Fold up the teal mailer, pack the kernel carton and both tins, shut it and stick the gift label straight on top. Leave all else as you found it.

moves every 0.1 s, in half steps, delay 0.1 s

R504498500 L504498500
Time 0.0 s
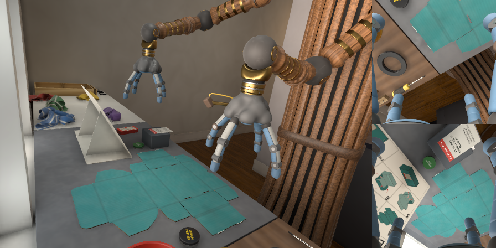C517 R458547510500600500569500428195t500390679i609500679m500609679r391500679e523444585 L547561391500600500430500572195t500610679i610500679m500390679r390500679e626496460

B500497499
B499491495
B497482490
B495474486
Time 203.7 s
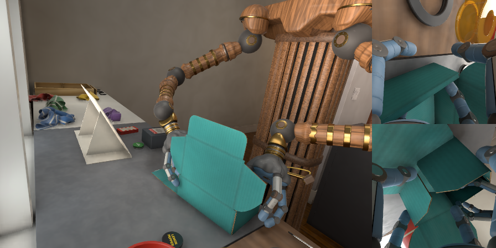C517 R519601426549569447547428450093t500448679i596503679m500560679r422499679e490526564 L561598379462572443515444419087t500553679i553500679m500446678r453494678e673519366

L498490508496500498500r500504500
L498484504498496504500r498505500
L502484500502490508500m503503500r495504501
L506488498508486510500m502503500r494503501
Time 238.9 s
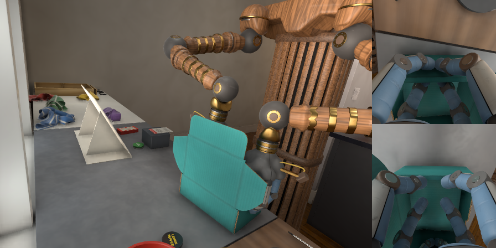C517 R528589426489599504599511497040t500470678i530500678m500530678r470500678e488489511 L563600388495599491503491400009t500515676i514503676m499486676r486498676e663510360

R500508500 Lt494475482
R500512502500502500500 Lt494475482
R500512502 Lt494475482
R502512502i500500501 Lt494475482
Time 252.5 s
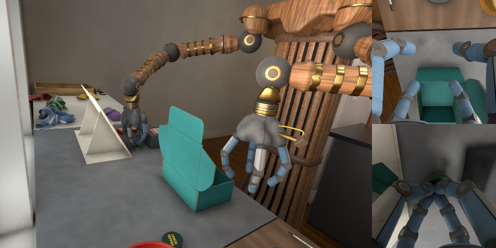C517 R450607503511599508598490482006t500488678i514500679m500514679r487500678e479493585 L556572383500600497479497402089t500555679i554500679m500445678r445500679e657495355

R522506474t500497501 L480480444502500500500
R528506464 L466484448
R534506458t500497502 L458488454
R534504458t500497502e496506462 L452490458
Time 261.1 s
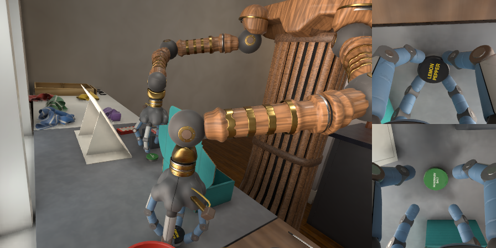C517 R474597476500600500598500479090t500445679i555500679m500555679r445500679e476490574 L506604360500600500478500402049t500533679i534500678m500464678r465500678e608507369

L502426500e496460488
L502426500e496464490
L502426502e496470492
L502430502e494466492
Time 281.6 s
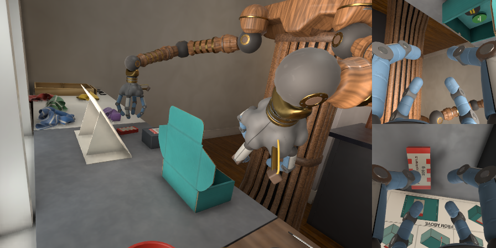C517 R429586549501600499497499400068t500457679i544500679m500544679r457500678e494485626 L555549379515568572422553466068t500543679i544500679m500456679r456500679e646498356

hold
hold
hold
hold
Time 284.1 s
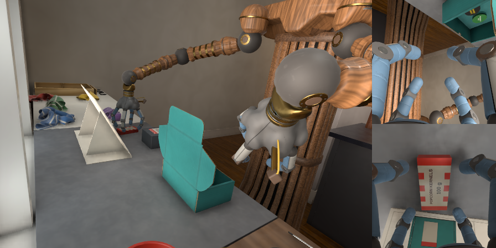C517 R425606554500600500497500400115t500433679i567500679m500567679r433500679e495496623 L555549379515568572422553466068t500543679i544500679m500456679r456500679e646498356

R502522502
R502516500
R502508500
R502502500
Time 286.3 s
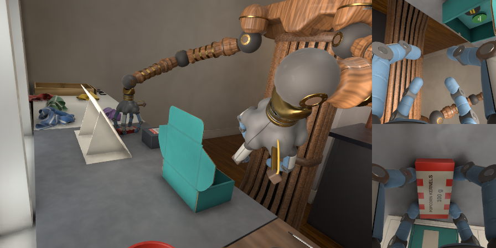C517 R425610555500600500497500400080t500451680i551501680m501551680r450499680e496500621 L555549379515568572422553466068t500543679i544500679m500456679r456500679e646498356

Rt500519493i471499489m498473489r525502490
Ri474497490
Ri476493491m495479492r521506492
Ri477489492m493481494r519510493
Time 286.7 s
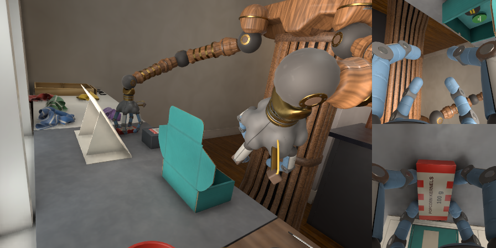C517 R425611555500600500497500400071t500454678i547505677m504545677r455495677e496500621 L555549379515568572422553466068t500543679i544500679m500456679r456500679e646498356

Ri477488492m491482494r518511493
Ri477487491r518512493
Ri477486491r518513493
Ri477485491m490481493
Ri477484491m489481493r518514493
Ri477483491r518515493
hold
Ri477481491m487482494r518516493
hold
Rr518517493
Rm486481493r519518492
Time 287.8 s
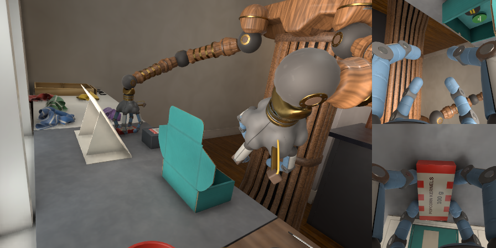C517 R425611555500600500497500400070t500454678i547505677m505544677r456495677e496500621 L555549379515568572422553466068t500543679i544500679m500456679r456500679e646498356

R504494500
R504490500m484481493r519518492
R502482500
R502472500
R502458500e492476502
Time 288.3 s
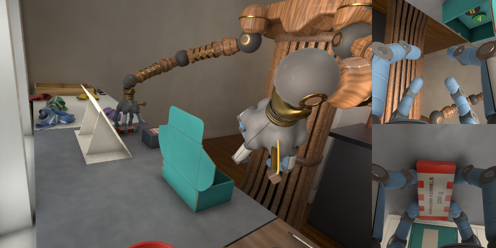C517 R425609555500600500497500400070t500455678i547505678m505544677r456496677e496499622 L555549379515568572422553466068t500543679i544500679m500456679r456500679e646498356

R502446502t501515494m483481493e492468504
R502454500
R504476500m482481493
hold
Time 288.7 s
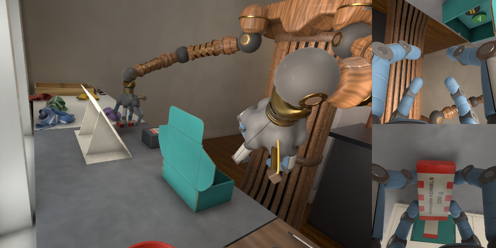C517 R425599555499600500497500400070t500455677i547505678m505544677r456496677e495493624 L555549379515568572422553466068t500543679i544500679m500456679r456500679e646498356

R502498500
hold
R516476498500496500500
R540434498500490500500
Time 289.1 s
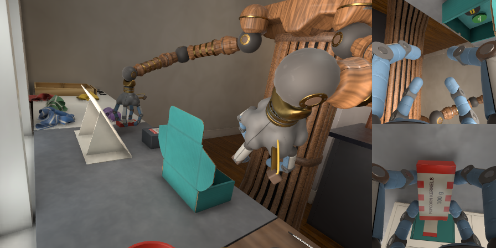C517 R425599555500600500497500400070t500455677i547505678m505544677r456496677e495493624 L555549379515568572422553466068t500543679i544500679m500456679r456500679e646498356

R558408492500484500500e510444534
R570410478500480500500
R576430458500474498500
R578456436500468498500e486478486
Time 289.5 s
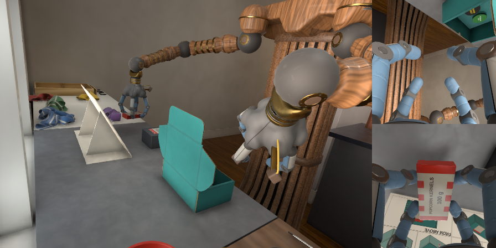C517 R436583552499600500508500400070t500455677i547505678m505544677r456496677e498483632 L555549379515568572422553466068t500543679i544500679m500456679r456500679e646499356

R578478422500464498500e476488470
R577490414500462498500e470494460
R579496412500460498500e466502450
R579496412500462498500e466506448
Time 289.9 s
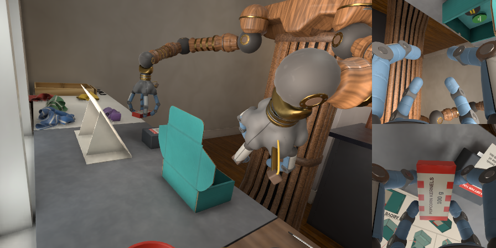C517 R452577536499600500534500406070t500455677i547505678m505544677r456496677e495479628 L555549379515568572422553466068t500543679i544500679m500456679r456500679e646499356

R577494414500462498500e464506440
R577494414500462498500t501515494m482481492e462504432
R575494414500462498500t501515494e464508432
R575496414498462500500t501515494e466510424
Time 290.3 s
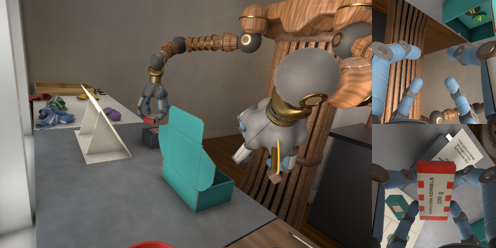C517 R468577517500600501559501420070t500455677i547505678m505545677r456496677e488480616 L555549379515568572422553466068t500543679i544500679m500456679r456500679e646498356

R575496414498462500500t501515494e465506418
R577494414498462498500t501515494e467508410
R575494414500464498500t501515494e469510404
R573496414500466500500t501515494e473510396
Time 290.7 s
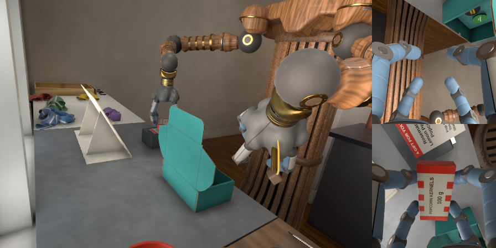C517 R484576498500600500580500440070t500455677i547505677m505545677r456496677e480481599 L555549379515568572422553466068t500543679i544500679m500456679r456500679e646499356

R571496412498468500500t501515494e479512394
R567496408498472500500t501515494e483510390
R563498406498478500500t501515494e489512384
R559500404498482498500t501515494e495514386
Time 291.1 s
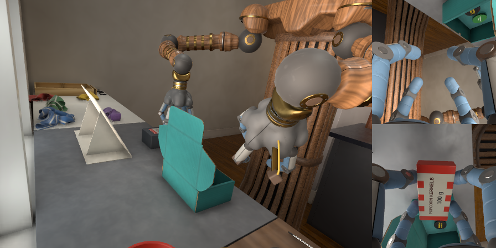C517 R500576478500600501592501461070t500455677i547505677m505545677r456496677e475483576 L555549378515568572422553466068t500543679i544500679m500456679r456500679e646498356

R555500402498486498500t501515494e503514382
R553500402498490500500t501515494
R551500402498490500500t501515494
R549502402498490500500t501515494e521510388
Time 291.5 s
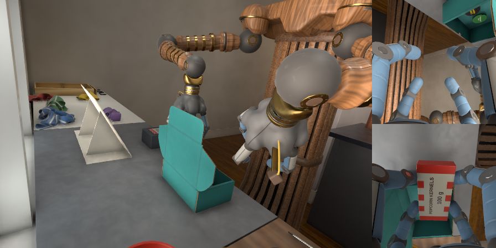C517 R512576456500600501596500472070t500455677i547505677m505545677r456496677e475485551 L555549378515568572422553466068t500543679i544500679m500456679r456500679e646498356

R545508404498492500500t501515494
R539522414498494500500t501515494
R528542434498496500500t501515494
R512560458t501515494
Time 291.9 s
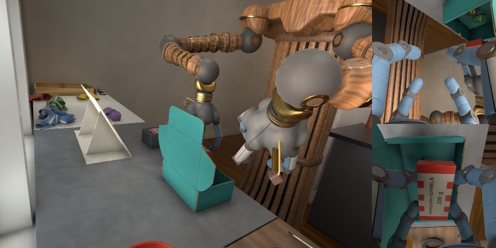C517 R522579434501600501598500478070t500455677i547505677m505545677r456496677e481488528 L556549378515568572422553466068t500543679i544500679m500456679r456500679e646498356

R500568480t501515494e520536474
R496566494t501515494
R498560500t501515494
R498556504t501515494
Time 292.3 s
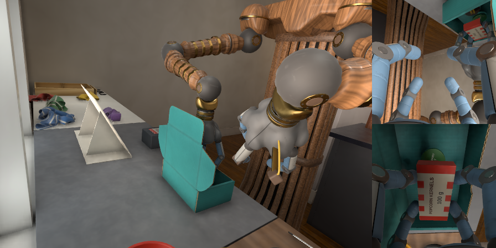C517 R523593427501600501598499479070t500455677i547505677m505545677r456496677e486496521 L555549378515568572422553466068t500543679i544500679m500456679r456500679e646498356

R498546504498500502500t501515494
R500532504t501515494
R502520504t501515494
R500512504t501515494e504504494
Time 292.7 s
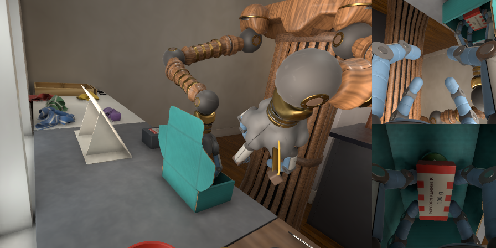C517 R523603427500600501598500479070t500455677i547505677m505545677r456496677e488502521 L555549378515568572422553466068t500543679i544500679m500456679r456500679e646498356

R500506504t501515494
R500500502t501515494
Rt501515495
Rt501515495
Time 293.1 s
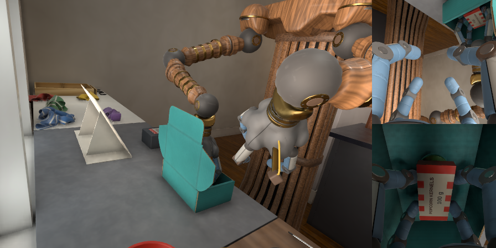C517 R523606427500600500598500479070t500455677i547505678m505545677r456496677e488503520 L555549378515568572422553466068t500543679i544500679m500456679r456500679e646498356

Rt501515494
Rt502515494
Rt502515494
R500498504t501515494
R500498506t501515494
Rt501515494
Rt501515494
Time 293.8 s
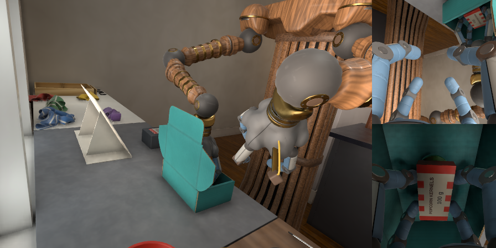C517 R523606428500600500598500479070t500455677i547505678m505545677r456496677e488503521 L555549378515568572422553466068t500543679i544500679m500456679r456500679e646498356

R500498502t501515494
Rt501511496i481490493m490484494r515509494
Rt500504499i494496499m496495499r505504499
Rt500499500i501500500m500501500r499500500
Rt500499500r499501500
Rt500498500i502499500m499502500r498501500
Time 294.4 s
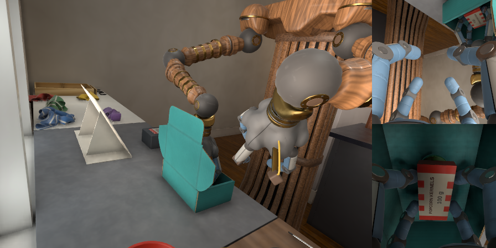C517 R523606427500600500598500479073t500454678i549507678m506546677r455494677e488503521 L555549378515568572422553466068t500543679i544500679m500456679r456500679e646498356

Rt500498500i502498500m499502500r497502500
Rt500494500i505497500m498507500r493502500
Rt500492501i507495501m496509501r491504501
Ri506495501m496507501r493504501
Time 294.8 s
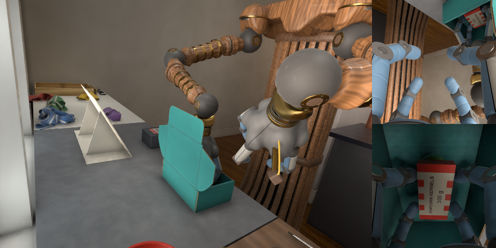C517 R523606427500600500598500479082t500449678i552505678m505550677r450496677e488503521 L555549378515568572422553466068t500543679i544500679m500456679r456500679e646498356

Rt500497501i503496501m497504501r496503501
Ri500498500
Rr499501501
hold
Rm499500500
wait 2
R500494502
R500472504
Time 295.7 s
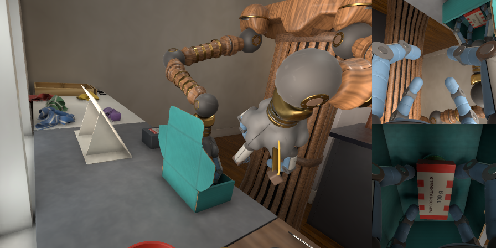C517 R523606427500600500598500479091t500444679i556500679m500555679r444500679e488503521 L555549378515568572422553466068t500543679i544500679m500456679r456500679e646498356

R502446504
R502432504
R504430506e488462498
R510416512e484452504
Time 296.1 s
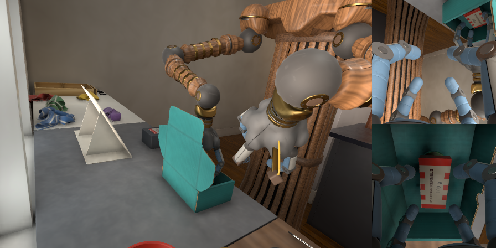C517 R523596428500600500598500479091t500444679i556500679m500555679r444500679e486498522 L555549378515568572422553466068t500543679i544500679m500456679r456500679e646498356

R516400518e484448506
R516392520e486446506
R512390518e488448506
R504388512e490444504
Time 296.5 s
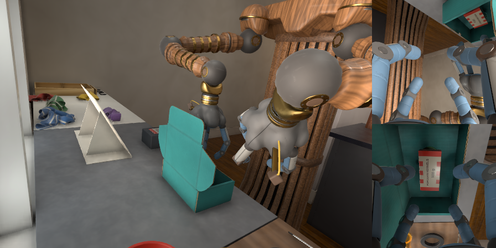C517 R525576430499600499598500479091t500444679i556500679m500555679r444500679e482487524 L555549378515568572422553466068t500543679i544500679m500456679r456500679e646499356

R496388506e492444502
R494388502e496440496
R494390502e498444496
R488390498e498446496
